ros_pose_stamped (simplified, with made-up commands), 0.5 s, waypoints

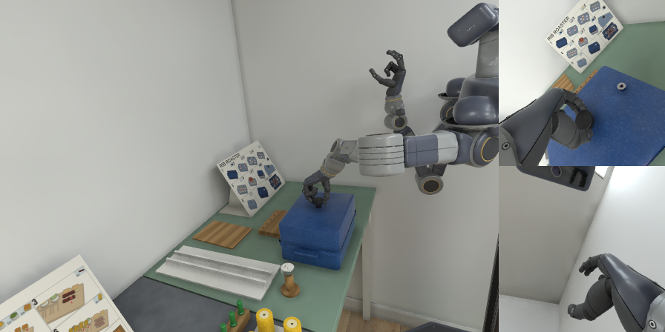R 336 -153 631, 66 14 74, -70 -26 67, 67, tips 15 6 124, 23 88 126, 6 88 125, -10 40 66, -22 39 60. L 509 152 184, 0 0 -100, -97 23 1, 35, tips 16 -22 124, 24 -73 125, 6 -73 125, -10 -40 63, -21 -39 57. Base. Camera 186 1110 694, 50 -80 -33, -86 -49 -13
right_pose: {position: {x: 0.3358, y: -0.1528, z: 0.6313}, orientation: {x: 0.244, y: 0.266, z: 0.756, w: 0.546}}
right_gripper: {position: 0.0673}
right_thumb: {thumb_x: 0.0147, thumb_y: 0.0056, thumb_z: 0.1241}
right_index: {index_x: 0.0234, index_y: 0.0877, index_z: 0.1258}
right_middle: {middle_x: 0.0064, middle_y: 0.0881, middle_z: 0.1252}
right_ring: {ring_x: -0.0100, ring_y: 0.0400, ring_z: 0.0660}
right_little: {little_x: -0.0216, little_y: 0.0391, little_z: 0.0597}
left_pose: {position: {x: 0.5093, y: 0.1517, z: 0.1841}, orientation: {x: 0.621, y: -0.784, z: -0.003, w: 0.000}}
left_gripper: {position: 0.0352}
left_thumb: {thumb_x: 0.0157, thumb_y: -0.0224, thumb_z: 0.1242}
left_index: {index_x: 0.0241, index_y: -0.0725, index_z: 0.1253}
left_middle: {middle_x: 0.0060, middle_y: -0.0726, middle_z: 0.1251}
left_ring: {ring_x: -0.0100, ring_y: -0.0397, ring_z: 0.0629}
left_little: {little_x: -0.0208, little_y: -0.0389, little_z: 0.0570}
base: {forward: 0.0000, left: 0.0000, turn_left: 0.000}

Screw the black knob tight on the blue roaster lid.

right_pose: {position: {x: 0.3364, y: -0.1534, z: 0.6310}, orientation: {x: 0.244, y: 0.266, z: 0.756, w: 0.546}}
right_gripper: {position: 0.0671}
right_thumb: {thumb_x: 0.0147, thumb_y: 0.0055, thumb_z: 0.1240}
right_index: {index_x: 0.0235, index_y: 0.0870, index_z: 0.1257}
right_ring: {ring_x: -0.0100, ring_y: 0.0405, ring_z: 0.0660}
right_little: {little_x: -0.0212, little_y: 0.0391, little_z: 0.0600}
left_pose: {position: {x: 0.5102, y: 0.1517, z: 0.1843}, orientation: {x: 0.336, y: -0.942, z: 0.000, w: 0.000}}
left_gripper: {position: 0.0206}
left_thumb: {thumb_x: 0.0168, thumb_y: -0.0498, thumb_z: 0.1162}
left_index: {index_x: 0.0221, index_y: -0.0565, index_z: 0.1213}
left_middle: {middle_x: 0.0059, middle_y: -0.0584, middle_z: 0.1209}
left_ring: {ring_x: -0.0099, ring_y: -0.0408, ring_z: 0.0579}
left_little: {little_x: -0.0208, little_y: -0.0397, little_z: 0.0531}
base: {forward: 0.0001, left: -0.0001, turn_left: 0.000}
